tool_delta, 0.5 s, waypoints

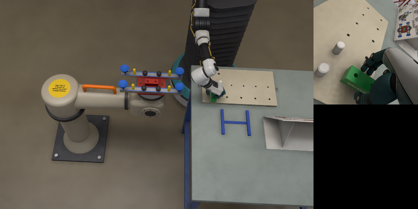R 354 1626 944, 0 100 0, 100 0 -5, 42, tips 15 18 124, 24 75 126, 6 75 126, -10 40 66, -22 39 60. Base. Camera 2524, 2 88 47, 100 -2 0

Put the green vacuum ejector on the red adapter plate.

R499500505500501500483t500508500i500489500m500490500r500500500l501500499 B500500500
